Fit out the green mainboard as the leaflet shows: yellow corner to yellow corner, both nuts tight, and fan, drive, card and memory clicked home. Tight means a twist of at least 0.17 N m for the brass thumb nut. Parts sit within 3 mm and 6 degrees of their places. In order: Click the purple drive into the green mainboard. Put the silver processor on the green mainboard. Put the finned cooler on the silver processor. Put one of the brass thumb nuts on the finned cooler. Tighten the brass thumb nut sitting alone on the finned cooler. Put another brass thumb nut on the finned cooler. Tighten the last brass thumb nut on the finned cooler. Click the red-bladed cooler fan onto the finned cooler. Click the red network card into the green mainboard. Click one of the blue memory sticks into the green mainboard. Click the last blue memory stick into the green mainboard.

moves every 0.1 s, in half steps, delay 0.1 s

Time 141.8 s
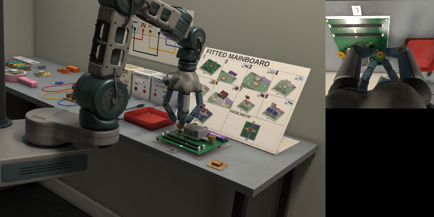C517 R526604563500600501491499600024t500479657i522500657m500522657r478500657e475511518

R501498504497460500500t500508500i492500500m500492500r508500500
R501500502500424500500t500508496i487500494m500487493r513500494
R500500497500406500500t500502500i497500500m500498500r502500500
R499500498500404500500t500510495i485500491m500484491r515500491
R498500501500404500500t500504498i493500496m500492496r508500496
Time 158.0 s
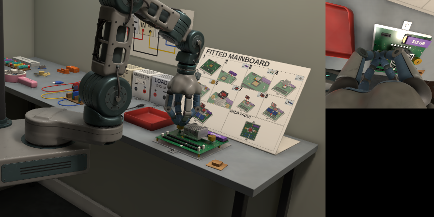C517 R526607564500600500508500400006t500488656i512500656m500513656r488500656e475511523

R500502500500582500500
R500488500
R500484500503476500500
R499484498503424500500
R499484498502396499500
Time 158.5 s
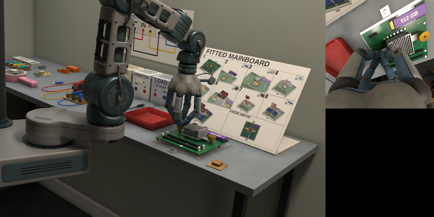C517 R526606564499600499478499403006t500488656i512500656m500513657r488500656e474511524

R500484500502388499500
R500484500502386499500
R500484500503384500500
R500484500503386500500e504502482
R500484500503386500500
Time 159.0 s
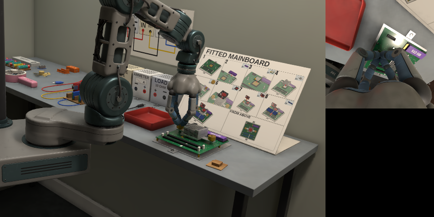C517 R526606564500600499572500430006t500488656i512500656m500513657r488500657e475511521

R500484500502386499500
R500486500500386500500
R500486500500386500500
R500486500501386502500
R500486500500386500500
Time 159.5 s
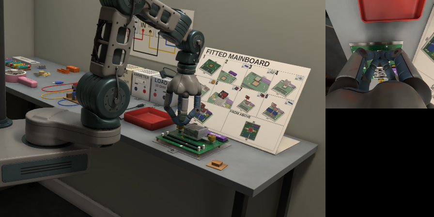C517 R525606563500600500596500527006t500488656i512500657m500513657r488500657e476511519

R501486502500386500500
R501486502500386500500
R501486502500386500500
R501486502500386500500
R501486502500384500500
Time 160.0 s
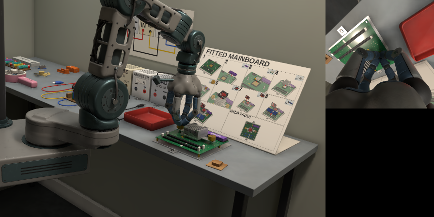C517 R526606563500600500526500597006t500488656i512500657m500513657r488500657e476512519

R501486502500384500500
R500486503500386500500
R498486501499386498500
R498486501500386497500
R498486501500386500500
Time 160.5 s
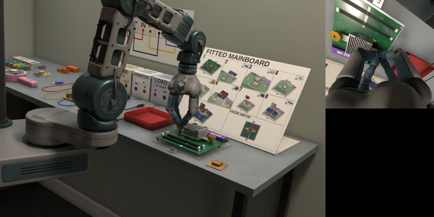C517 R526606563500600500429500571006t500488656i512500657m500513657r488500657e477512518

R498486501500386500500
R498486501500386500500
R498486501502386499500
R498486501500418497500t500529479i457500463m500457462r542500463
R498486501500464497500
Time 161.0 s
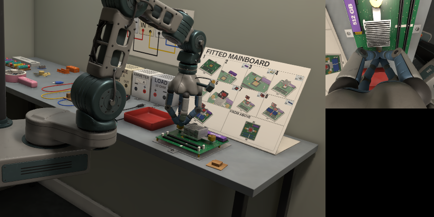C517 R526606564499600500403499477006t500488656i512500657m500513657r488500657e477512518

hold
hold
R500500500i458500463m500457463r542500464
R500514500502508499500
R500516500500546500500t500528480i459500464m500458464r541500465e506506498
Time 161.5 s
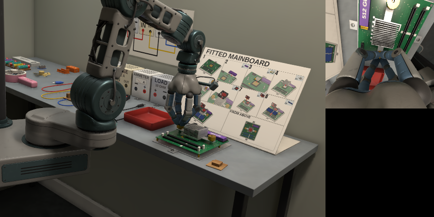C517 R526606564500600500405500470006t500488656i512500657m500513657r488500657e477512519

R500516500501588502500
R500516500500610500500
R498516501500616500500
R498516501500616500500
R498516501500616500500
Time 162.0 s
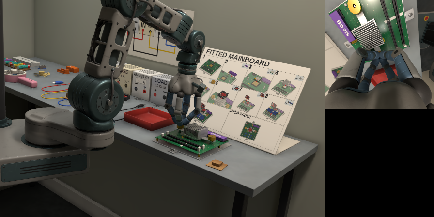C517 R526606563500600500413500550006t500488656i512500657m500513657r488500657e478512518

R498516501498616501500
R498516501500616500500t500529479i458500464m500457463r542500464
R498516501500616500500
R500516503498616501500
R501516502498616501500
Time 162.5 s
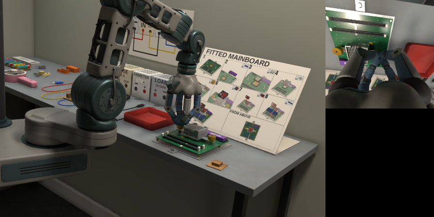C517 R526606563500600501499499600006t500488656i512500657m500513657r488500657e477512519

R501516502500616500500
R501516502500618500500e504504502
R501516502498618501500
R501516502498616501500
R501516502498616501500
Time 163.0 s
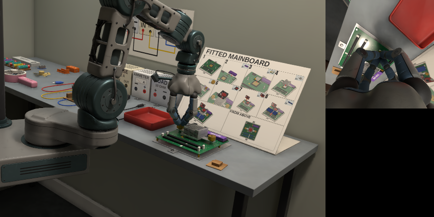C517 R525606563501600500586499551006t500488656i512500657m500513657r488500657e477512519

R501516502500616500500
R501516502500616500500
R501516502500616503500
R501516502500616503500
R500516500500616500500
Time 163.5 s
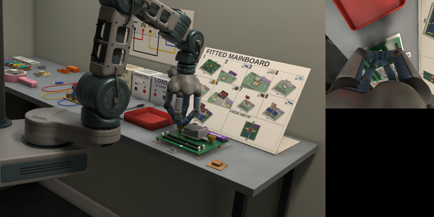C517 R525606564500600500587500451006t500488656i512500657m500513657r488500657e476511521

R500516500500616500500e504500505
R500516500501616502500
R502514499501616502500
R500514500500618503500
R500512500501610502500
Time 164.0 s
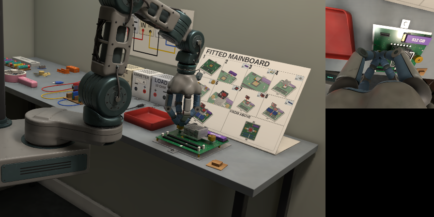C517 R526606564501600500502500400006t500488656i512500657m500513657r488500657e475511523

R500500500500570500500t500529480m500458464r541500465
R500490500500520500500
R500486500500460500500
R500486500502414499500t500528480i459500465m500458465
R500486500500390500500t500527481i460500467m500460466r540500467
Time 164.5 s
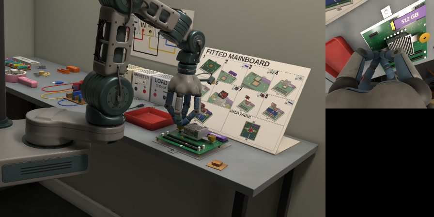C517 R526606564500600499483499402005t500488656i512500657m500513657r488500657e474511523

R500486500500386500500t500526482i461500469m500461468r538500469
R500486500501386502500t500525483i462500470m500462469r537500470
R500486500503386500500i463500471m500462470r537500471
R500486500500384500500t500524484i464500472m500463472r536500472e503502485
R500486500500384500500m500464472
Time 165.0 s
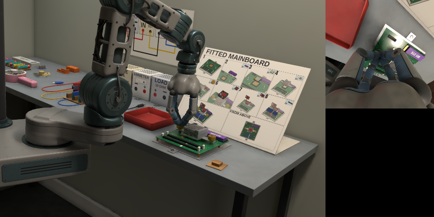C517 R525606564500600500576500435005t500488656i512500657m500513657r488500657e475511521

R500488500500386500500i465500473r535500473
R500488500501386502500
R500488500501386502500t500523485i466500474m500465473r534500474
R500488500500386500500m500465474
R500488500500386500500
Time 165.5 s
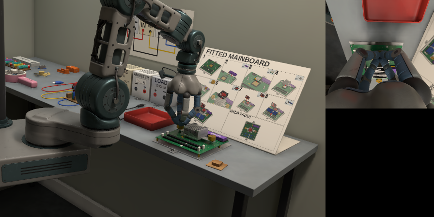C517 R525606563500600500595500533005t500488656i512500657m500513657r488500657e476511519

R501488502500386500500i466500475r534500475
R501488502500386500500t500522486m500466475r533500475
R501488502500384500500
R501488502500384500500
R501488502500386500500i467500476r533500476
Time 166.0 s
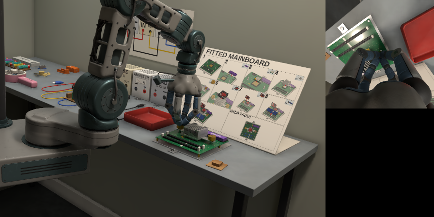C517 R526606563500600500519500598005t500488656i512500657m500513657r488500657e477512519

R500488500500386500500
R498488501500386500500t500521486i468500476m500467476r532500476
R498488501502386499500
R498488501502386499500t500521487i469500477m500468477r531500477
R498488501500384500500
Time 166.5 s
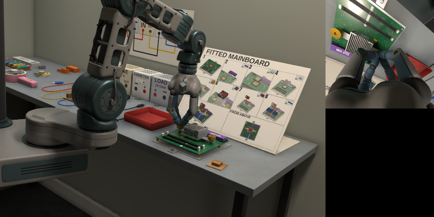C517 R526606563499600500425499567005t500488656i512500657m500513657r488500657e477512518

R498488501499384498500
R498488501502386499500
R498488501502394499500
R498488501500432500500t500520487i469500478r531500478
R498488501500474500500m500469478r530500478
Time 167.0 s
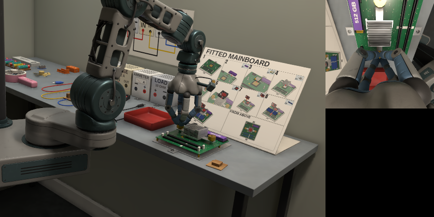C517 R526606564500600499404499471005t500488657i512500657m500513657r488500657e477512518

Ri470500478
hold
R500490500
R500502500
R500516500502510499500
R500518500500548500500e506506498
